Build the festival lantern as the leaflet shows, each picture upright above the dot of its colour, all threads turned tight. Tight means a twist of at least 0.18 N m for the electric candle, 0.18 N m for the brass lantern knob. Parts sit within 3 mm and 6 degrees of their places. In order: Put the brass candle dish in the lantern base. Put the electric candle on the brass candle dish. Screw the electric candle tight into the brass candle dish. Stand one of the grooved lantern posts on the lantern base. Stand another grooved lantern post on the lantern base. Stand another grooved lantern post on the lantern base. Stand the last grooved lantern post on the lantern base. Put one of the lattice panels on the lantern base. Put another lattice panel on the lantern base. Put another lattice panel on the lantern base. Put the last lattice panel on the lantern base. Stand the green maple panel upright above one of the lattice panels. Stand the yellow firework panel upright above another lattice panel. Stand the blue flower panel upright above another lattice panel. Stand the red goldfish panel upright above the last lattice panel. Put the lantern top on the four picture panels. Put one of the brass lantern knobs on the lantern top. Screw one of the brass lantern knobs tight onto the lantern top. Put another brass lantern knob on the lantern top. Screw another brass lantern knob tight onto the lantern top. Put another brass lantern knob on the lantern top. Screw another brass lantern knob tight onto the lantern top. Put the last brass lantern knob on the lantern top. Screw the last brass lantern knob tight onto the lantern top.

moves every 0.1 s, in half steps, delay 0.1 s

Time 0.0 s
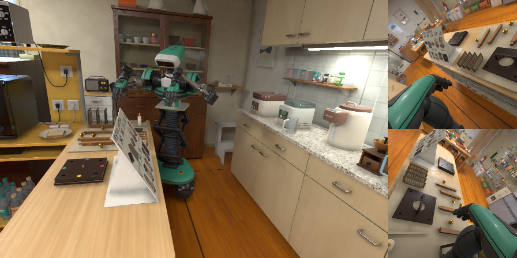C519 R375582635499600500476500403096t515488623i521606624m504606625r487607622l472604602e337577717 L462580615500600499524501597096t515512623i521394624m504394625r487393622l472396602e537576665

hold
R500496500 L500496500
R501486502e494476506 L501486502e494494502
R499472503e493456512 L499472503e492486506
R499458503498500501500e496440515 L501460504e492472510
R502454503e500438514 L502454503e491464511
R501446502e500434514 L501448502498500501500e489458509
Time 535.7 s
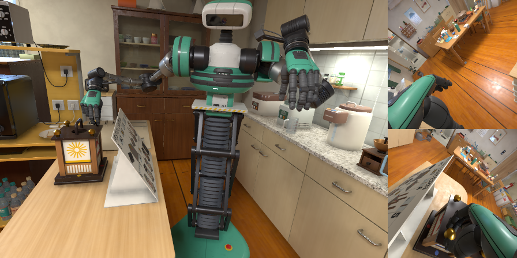C519 R394578481499600502513502401019t516528624i524561625m507562625r490543556l478542551e433544573 L564528394500600499511501599096t515512623i521394624m504394625r487393622l472396602e621530461

R499500503497598502500t500515496m499494498
R499502503498602501500
R498502501500602500500
R498502501500604500500
R498502501500604500500
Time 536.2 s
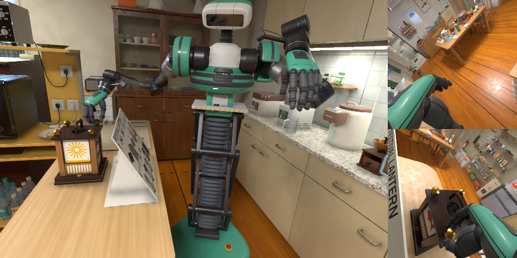C519 R394578482499600500439499420018t514528624i524561625m506562625r490543556l478542551e442550577 L564528394500600499511501599096t515512623i521394624m504394625r487393622l472396602e621530461

R498502501500604500500t503514497
R500502500502604499500e472528425
R500500500503598501500
R498500501503564501500
hold
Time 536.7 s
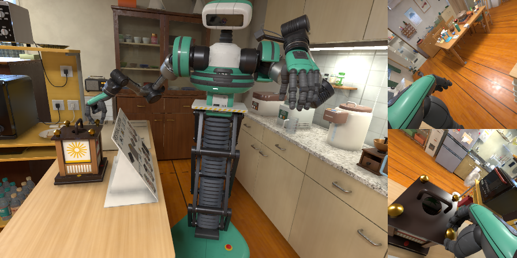C519 R394577482498600498400498499018t515528624i524561625m506562626r490543556l478542551e440558562 L564528394500600499511501599096t515512623i521394624m504394625r487393622l472396602e621530461

hold
R500500500502500499500
hold
hold
hold
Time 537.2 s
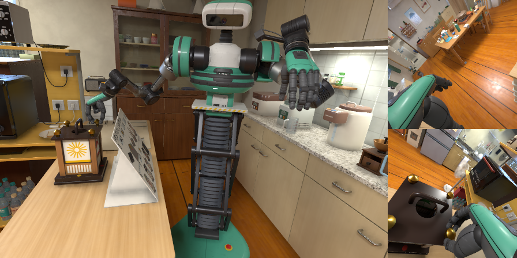C519 R393577482498600499401498510019t515528624i524561625m506562626r490543556l478542551e438559558 L564528394500600499511501599096t515512623i521394624m504394625r487393622l472396602e621530461

hold
R500502500500490500500t501507498i499496499m500496499
R500502500500478500500t500499500i500499500m500499500
R501502502500460500500i500501500m500501500
R501502502500440500500t499499500i500502500m500502500
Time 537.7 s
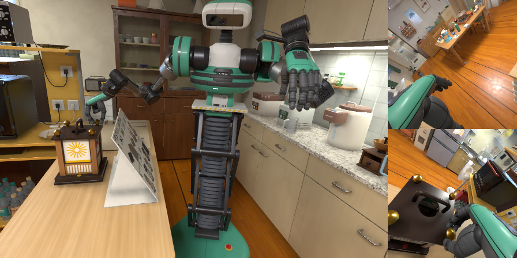C519 R393578482498600500400498495021t516526625i524562626m506562626r490543556l478542551e439558562 L564528394500600499511501599096t515512623i521394624m504394625r487393622l472396602e621530461

R501500502500414500500t499499500i500502500m500503500e518470570
R500498500500394500500t499498500i500503500m500503500
R501498502500384500500t500492500i500509500m500509500r500498504l500499503
R501498502497382499500t500495500r500499503
R500498500497382499500t500498500r500498507l501498506
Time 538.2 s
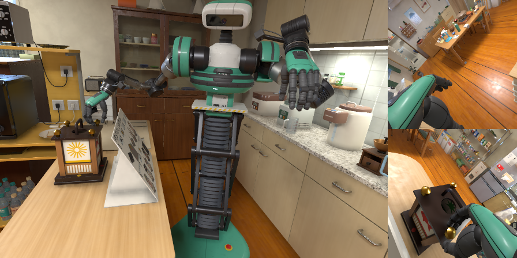C519 R394578482499600501434500425033t515521625i524569626m506569626r490542558l478541552e442551575 L564527394500600499511501599096t515512623i521394624m504394625r487393622l472396602e621530461

R499498498497382499500r500500504l500499503
R499498498498382497500r500500504l500500503
R499498498498382497500r500500502l500500502
R502496499498382497500r500500502
R502498499499382498500
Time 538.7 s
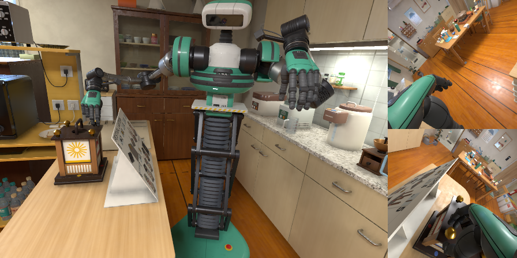C519 R394578482499600501531501405037t515521625i524572626m506573626r490541564l478540558e432541574 L564528394500600499511501599096t515512623i521394624m504394625r487393622l472396602e621530461

R500496500499380498500r500499501l501500501
R500496500499380498500r500499501
R498496501499382498500r500499501e440434417
R498498501500386500500l500499501
R498498501502404499500
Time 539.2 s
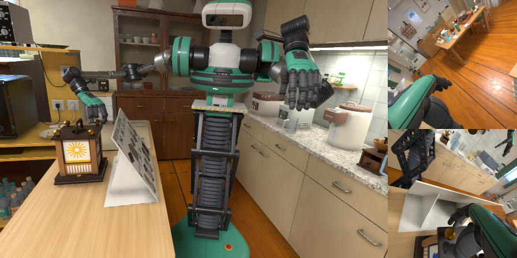C519 R394578482499600499598501479037t515521625i524572626m506573626r490540566l479540559e416530555 L564528394500600499511501599096t515512623i521394624m504394625r487393622l472396602e621530461

R498496501502426499500
R499498503500454500500e485462467
R501498502500474500500t500504500i500496500m500496500
R501500502t500506500i500493500m500494500
Rm500494500
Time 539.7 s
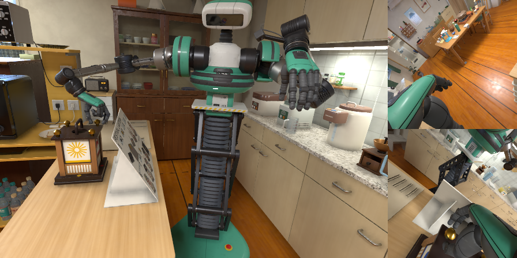C519 R394578482500600500596500528030t515524625i524569626m506570626r490540566l479539560e410518543 L564528394500600499511501599096t515512623i521394624m504394625r487393622l472396602e621530461

Rt500505500i500494500m500494500
Rt500505500m500495500
Rt500504499i500497499m500498499
Rt501507498i499496498m500497498r500500498l500501498
Rt501510497i499495498m500495497r500500497l501500497
Rt501510497l501501497
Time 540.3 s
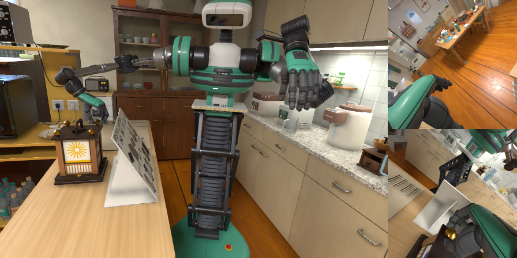C519 R394578483500600500596500527019t515529624i524563625m506564625r490540564l479539558e410518543 L564528394500600499511501599096t515512623i521394624m504394625r487393622l472396602e621530461

R500498500500512500500t501511497i499495499m500494498r500500497l501501497
R500498500500530500500r500500497
R502498499500562500500l500500498
R502498499501590502500r500500497l500500498
R500498500500606500500e541564576
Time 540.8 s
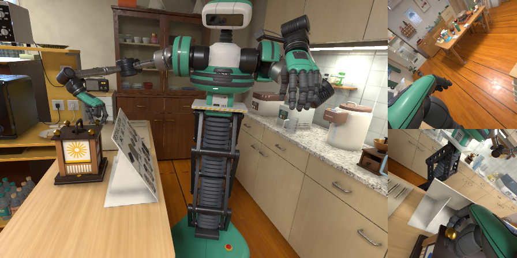C519 R394578482499600501599501488019t515529624i524562625m506564625r490540560l479540554e413526551 L564528394500600499511501599096t515512623i521394624m504394625r487393622l472396602e621530461

R500498500498610501500r500501497l500501498
R500498500500610500500
R502498499500608500500
R501500497500608500500r499501499l500501498
R499500498500608500500e562526564
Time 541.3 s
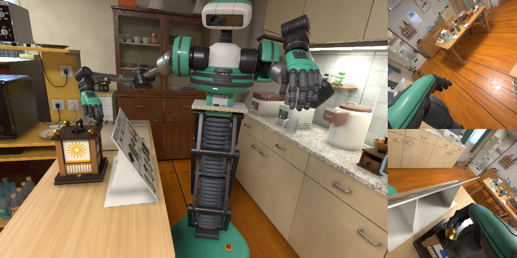C519 R394578482499600500555501416019t515529624i524562625m506564625r490541557l479541552e424538566 L564527394500600499511501599096t515512623i521394624m504394625r487393622l472396602e621530461

R500500500500608500500e564532549
R502500499500608500500t500510497r500502499e564544532
R501500497500608500500
R501502497501608502500e541536504
R499500498501608502500
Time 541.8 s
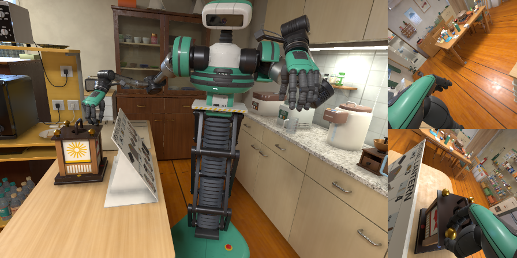C519 R395578482499600500463500407019t515529624i523562625m506564625r490543556l478542551e440547577 L564528394500600499511501599096t515512623i521394624m504394625r487393622l472396602e621530461

R499500498500608500500
R497502499500608500500
R497500499503610501500e472524440
R498500501503610501500
R497500502503602501500e462518417
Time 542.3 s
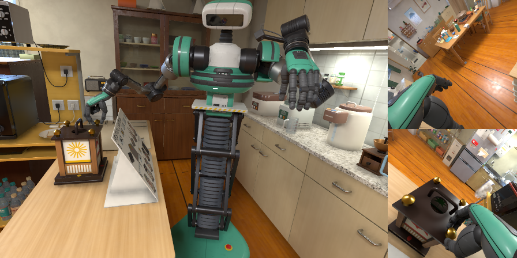C519 R394578481499600499403499476019t514529624i523562625m506564625r490543556l478542551e442556569 L564528394500600499511501599096t515512623i521394624m504394625r487393622l472396602e621530461

R498500501504566499500
R498500501504528499500
hold
hold
R501500502502490499500t502508498i500497499m500496498
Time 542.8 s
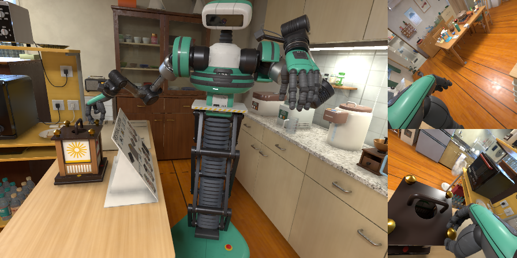C519 R393578482498600499401498516019t514529624i523562625m506564625r490543556l478542551e437559557 L564528394500600499511501599096t515512623i521394624m504394625r487393622l472396602e621530460

R500500500500478500500t501503500i500499500m500499500
R500500500500460500500t500499500i500501500m500501500
R501500502500440500500t499499500i500501500m500502500
R501500502500414500500t499498500i500502500m500502500e520470573
R501500502500394500500t499498500i500503500m500503500
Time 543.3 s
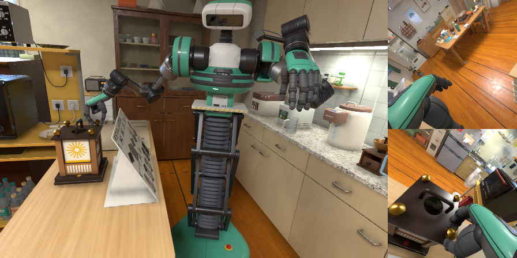C519 R394578481499600500404499473023t515527624i524563625m506566625r490543556l478542551e440555568 L564528394500600500511501599096t515512623i521394624m504394625r487393622l472396602e621530460

R501500502500384500500t499494500i500507500m500506500r500499501l500499501
R501500502499382498500t500495500i500507500m500506500r500500503
R500498500497382499500i500506500r500499504l500499504
R500498500497382499500t501499500r500497505l500499503
R500498500497382499500r500498506l501499506e463486474
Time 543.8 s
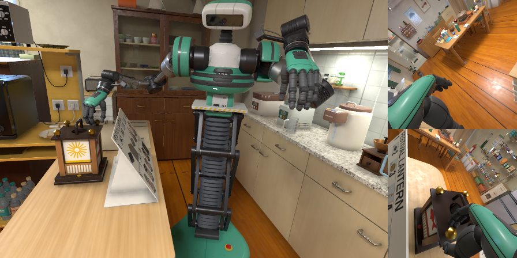C519 R395578482498600501464500407035t514521624i524572625m506572625r490542559l478541553e440546578 L564528394500600499511501599096t515512623i521394624m504394625r487393622l472396602e621530461

R500498500498380497500r500500504
R502498499498380497500r500501503l501499504
R502500499499380498500r500500502l500500502
R500498500499382498500
R498496501501382497500l500500501e429440422
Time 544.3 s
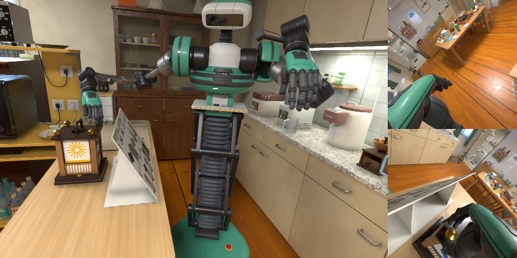C519 R395578482498600500570501429036t515521624i524572625m506572625r490541566l478539559e423538564 L564528394500600499511501599096t515512623i521394624m504394625r487393622l472396602e621530461

R499496503502382499500
R499498503502384499500e444426420
R498498501502402499500
R498498501502426499500
R501498502500454500500
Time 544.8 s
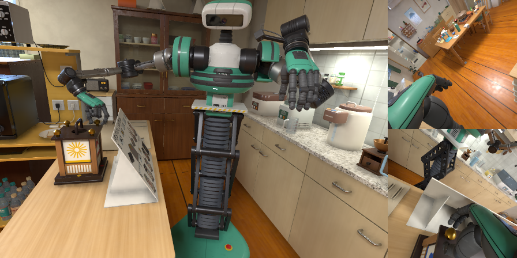C519 R394578482499600500600501506036t515521624i524572625m506572625r490541566l479539560e412524549 L564528394500600499511501599096t515512623i521394624m504394625r487393622l472396602e621530461

R501498502500476500500t500503500i500497500m500497500
R501498502500490500500t500505500i500495500m500495500
Ri500495500m500495500
R500500500t500504500i500495500m500495500
Rt500504500i500495500m500495500
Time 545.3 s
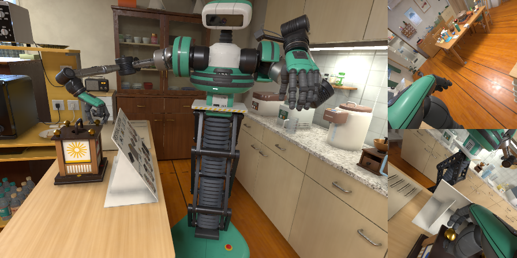C519 R394578483499600500597501523026t515526624i524567625m506567625r490541566l478539560e410520545 L564528394500600499511501599096t515512623i521394624m504394625r487393622l472396602e621530461

Rt500504500
Rt500503499m500499499
Rt501507498i499498499m500497498r500500498l500500498
R500500500500502500500t501510497i499496498m500495498r500500497l501500497
R500500500500514500500
R500498500500532500500t501510498i500496499m500494499r500500497l501501497e507518517
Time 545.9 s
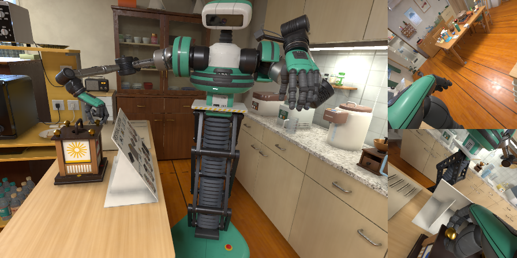C519 R394578482499600500598501521020t515529624i523563625m506564625r490541564l479539557e410520545 L564528394500600499511501599096t515512623i521394624m504394625r487393622l472396602e621530461

R500498500500564500500m500494498r500500497
R502500499500594500500l500500498e534558566
R503500501500612500500i499495499r500500497l500500498
R501500502500616500500
R500500500500616500500i499496499r500501497l500501498e565556579
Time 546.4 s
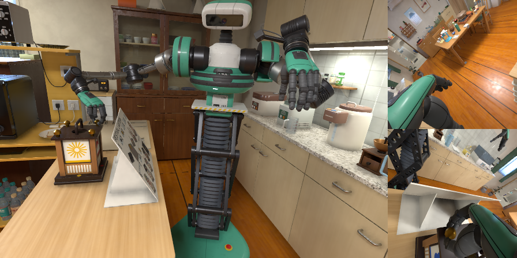C519 R395578482499600501588501452019t515529624i524563625m507564625r490540559l479540554e417531557 L564528394500600499511501599096t515512623i521394624m504394625r487393622l472396602e621530461

R499500498500616500500
R499500498498616501500
R499500498498616501500r499501499l500501498
R500500500500616500500
R502502499500616500500
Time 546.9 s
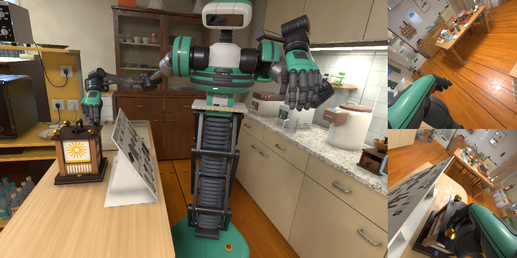C519 R394578482499600500504500400019t515529624i524563625m507564625r490542557l478541551e434543574 L564528394500600499511501599096t515512623i521394624m504394625r487393622l472396602e621530461

R501502497500616500500r500501499
R499502498500614500500
R499502498501616502500
R499502498501616502500
R497502499503616501500
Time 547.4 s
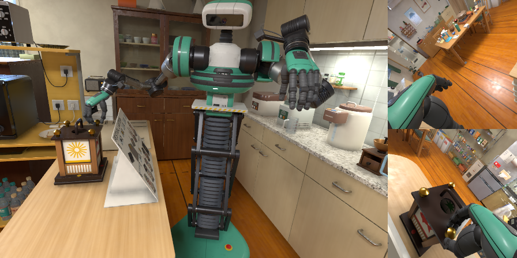C519 R394578482499600499417499444019t515529624i524563625m507564625r490543556l478542551e442550576 L564528394500600499511501599096t515512623i521394624m504394625r487393622l472396602e621530461

R497500499502610499500e465528415
R498500501503572501500
R498500501503530501500
hold
hold
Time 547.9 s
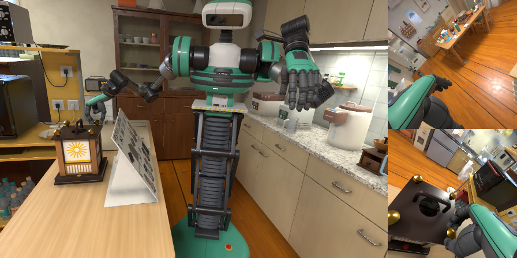C519 R394578482498600499400498504019t515529624i524563625m507564625r490543556l478542551e437557562 L564528394500600499511501599096t515512623i521394624m504394625r487393622l472396602e621530461

R500500500502490499500t501507498i500498499m500496499
R500500500503478501500t500502500i500499500m500499500
R500500500501460502500t500499500i500501500m500501500
R501502502500440500500t500499500i500501500
R501502502499414498500t499498500i500502500m500502500
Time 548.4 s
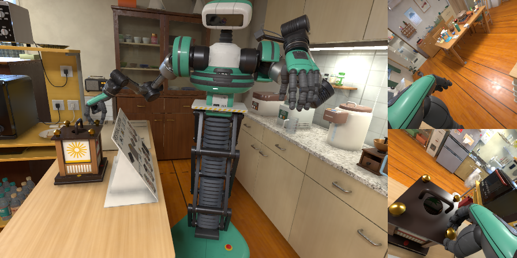C519 R394578481498600500403498477022t516527624i524564625m507565625r490543556l478542551e439555568 L564528394500600499511501599096t515512623i521394624m504394625r487393622l472396602e621530461

R501500502499394498500t499498500i500503500m500503500e517460568
R501498502500384500500t499495500i500506500m500506500r500499501l500499501
R501498502500380500500t500495500i500507500m500506500r500497503
R502498499497380499500r500498506l500499504
R501498497496382498500l501499504e468480485
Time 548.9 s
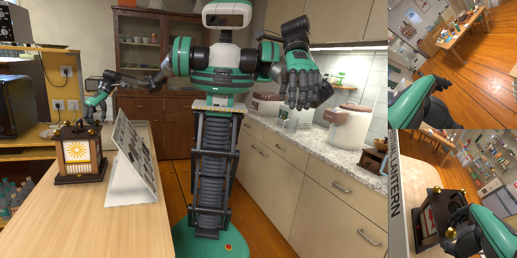C519 R395578482498600501457501410034t515522624i524571625m507571625r490540558l478541552e440545579 L564527394500600499511501599096t515512623i521394624m504394625r487393622l472396602e621530461

R502500499498382497500r500500503l501499506e461498459
R502498499498382497500r500500502l500500503
R501500502499380498500r500500502l500500503
R500498500499380498500r500500502
R500498500499380498500r500500502e428446425
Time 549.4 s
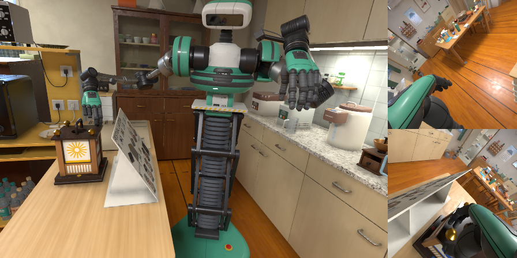C519 R395579482498600500556501417036t515521624i524572625m507572625r490540564l478540558e428540570 L564528394500600499511501599096t515512623i521394624m504394625r487393622l472396602e621530461

R500496500499382498500r500500502l501500501e431430421
R499496503502382499500
R499496503502386499500
R498498501502404499500e464430432
R498498501502426499500l500499500
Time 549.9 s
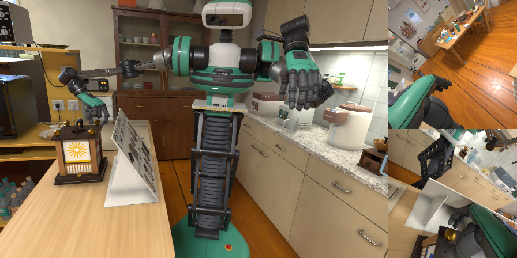C519 R395578482499600500599501511036t515521624i524572625m507572625r490540566l479540559e411521547 L564528394500600499511501599096t515512623i521394624m504394625r487393622l472396602e621530461

R499498503502452499500
R500498500500474500500t500503500i500498500m500497500
Rt500505500i500492500m500495500
R501500502500498500500t500505500i500496500m500495500
Rt500504500i500496500m500495500
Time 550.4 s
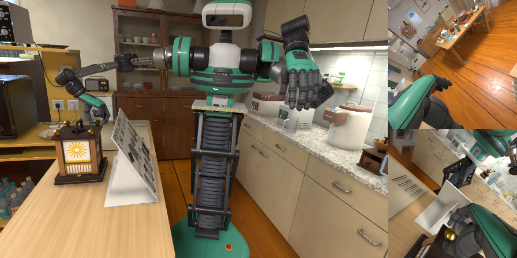C519 R395579482499600500594500534027t515525624i524567625m507568625r490540566l479539559e409516542 L564527394500600499511501599096t515512623i521394624m504394625r487393622l472396602e621530460

Rt500501500i500496500m500495500
Rt500503499i500498500m500499499
Rt501509498i499496499m500497499r500500498l500501498
Rt501512497i499495499m499495498r500500497l501500497
R500498500500502500500l501501497
R500498500500514500500r500500497l501501497
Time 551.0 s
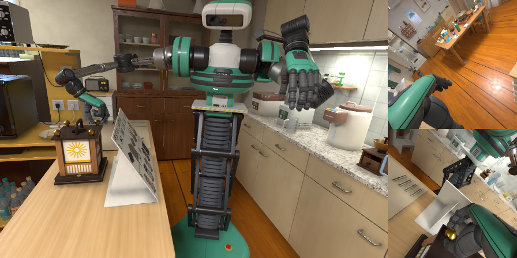C519 R395579482499600500594500534020t515529624i523563625m506564625r490540564l479539558e409516542 L564528394500600499511501599096t515512623i521394624m504394625r487393622l472396602e621530460

R500500500500530500500t501510498r500500497
R502500499500562500500i499495499l500500498
R502500499500590500500r500500497l500500498e529562562
R500500500498606501500
R500500500499608503500m500495498r500501497l500501498
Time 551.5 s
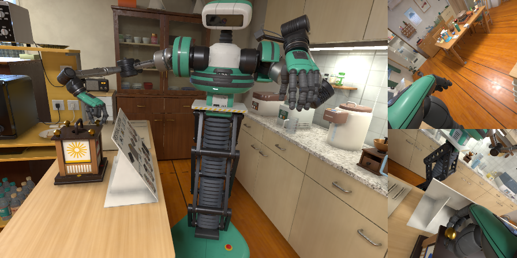C519 R395578482500600500599500485019t515529624i523563625m506564625r490540559l479540554e415528554 L564528394500600499511501599096t515512623i521394624m504394625r487393622l472396602e621530461

R502500499500608500500e554556577
R502500499500608500500
R501500497500608500500r500501499l500501499
R499500498500608500500
R500500500500608500500e566538552
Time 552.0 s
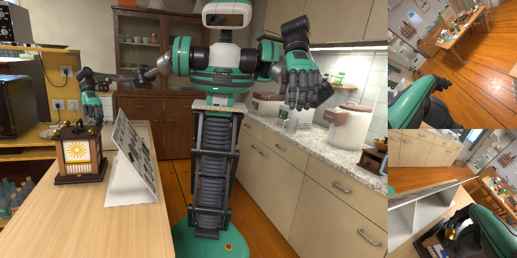C519 R395578482499600500553501415019t515529624i523562625m506564625r490541557l478541552e426539569 L564528394500600499511501599096t515512623i521394624m504394625r487393622l472396602e621530461

R502502499500608500500r499501499e568546537
R502502499500608500500
R501502497500608500500
R501502497500608500500
R500502500500608500500
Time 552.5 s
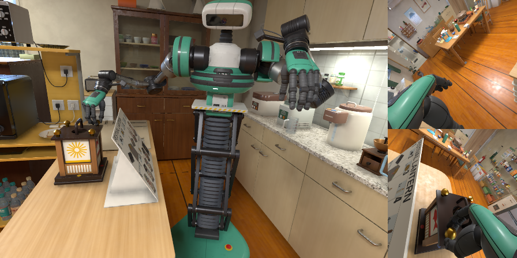C519 R395578482499600500461500408019t515529624i523562625m506564625r490542556l478542551e441548578 L564528394500600499511501599096t515512623i521394624m504394625r487393622l472396602e621530461

R500502500503608501500
R499502498503610501500
R499502498503610501500e467526426
R498502501503602501500
R498500501504566499500
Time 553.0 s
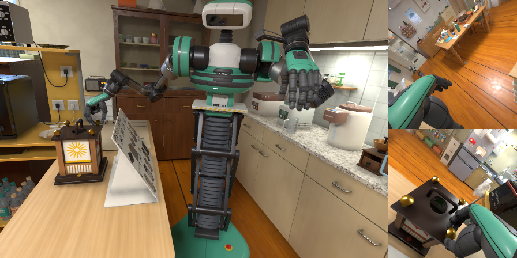C519 R394578481499600498402498479019t514529624i523562625m506564625r490542556l478542551e441557566 L564528394500600499511501599096t515512623i521394624m504394625r487393622l472396602e621530461

R500500500504528499500
hold
R502500503502500499500
hold
R501500502502498499500t500508498i500496499m500497499r500501500
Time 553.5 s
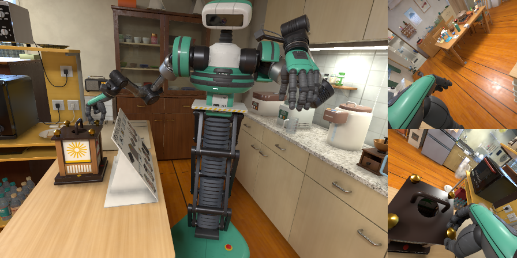C519 R394578482498600499400498509019t515529624i523563625m506564625r490542556l478542551e438559559 L564528394500600499511501599096t515512623i521394624m504394625r487393622l472396602e621530461

R501502502502490499500t500503500i500499500m500499500
R501502502500480500500t500499500i500501500m500501500r500499500
R501500502500460500500t500499500m500501500r500499500e508484540
R500500500500440500500t499498500i500502500m500502500
R500500500500414500500t499497500i500502500m500503500
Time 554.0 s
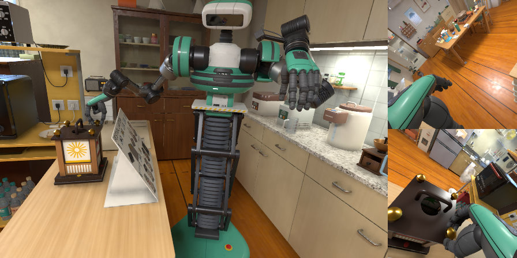C519 R394578482499600500400499494022t515528624i524564626m506565625r490542556l478542551e439557563 L564528394500600499511501599096t515512623i521394624m504394625r487393622l472396602e621530461

R501502502500394500500t499494500i500507500m500506500r500500501l500499501
R503498501500384500500t500495500i500507500r500498503l500500503
R503498501497382499500m500504500r500499506l501498505
R500498500496380498500l500499503
R498498501496382498500r500500503l501498504
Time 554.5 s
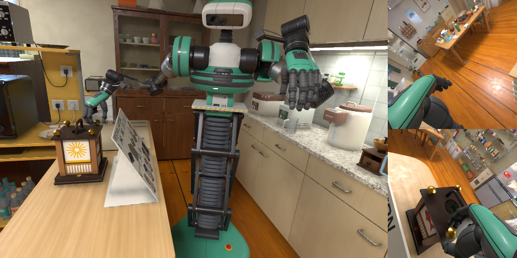C519 R395578481499600501443500418035t515522624i524572626m506571625r490540560l478541554e441548578 L564528394500600499511501599096t515512623i521394624m504394625r487393622l472396602e621530461

R499498498497382499500r500500502e456488467
R501498497497382499500r500500502l501499503
R502498499499380498500r500500502
R500496500499380498500r500500502
R500496500499380498500r500500502l500500501
